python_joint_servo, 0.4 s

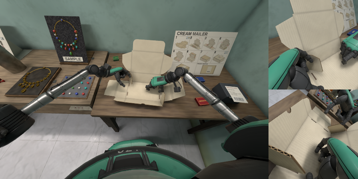R joints 22 43 -25 97 76 -69 -55, 457 -191 4, 2 3 -100, 30 95 3, 38, tips 15 9 109, 15 81 112, 7 44 74, -10 40 66, -21 39 59. L joints 53 35 -62 86 87 -41 9, 519 -9 70, -27 -55 -79, -86 51 -7, 47, tips 15 -4 124, 15 -89 125, 6 -44 74, -10 -40 66, -22 -40 60. Torso joints 262. Base. Head -7 49. Camera 120 -7 525, 57 -8 -82, -12 -99 1
right.servo_j([0.387, 0.753, -0.439, 1.695, 1.330, -1.196, -0.954])
right.gripper.move(0.038)
right.move_thumb(0.015, 0.009, 0.109)
right.move_index(0.015, 0.081, 0.112)
right.move_middle(0.007, 0.044, 0.074)
right.move_ring(-0.010, 0.040, 0.066)
right.move_little(-0.021, 0.039, 0.059)
left.servo_j([0.923, 0.614, -1.085, 1.508, 1.525, -0.710, 0.158])
left.gripper.move(0.047)
left.move_thumb(0.015, -0.004, 0.124)
left.move_index(0.015, -0.089, 0.125)
left.move_middle(0.006, -0.044, 0.074)
left.move_ring(-0.010, -0.040, 0.066)
left.move_little(-0.022, -0.040, 0.060)
torso.move(0.262)
base.move(0.000, 0.000, 0.000)
head.move(-0.117, 0.850)

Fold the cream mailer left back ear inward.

right.servo_j([0.382, 0.744, -0.452, 1.667, 1.320, -1.191, -0.969])
right.gripper.move(0.046)
right.move_thumb(0.016, 0.004, 0.110)
right.move_index(0.014, 0.085, 0.115)
left.servo_j([0.989, 0.468, -1.191, 1.397, 1.310, -0.666, 0.288])
left.gripper.move(0.048)
left.move_index(0.015, -0.090, 0.125)
left.move_middle(0.006, -0.044, 0.075)
head.move(-0.118, 0.849)
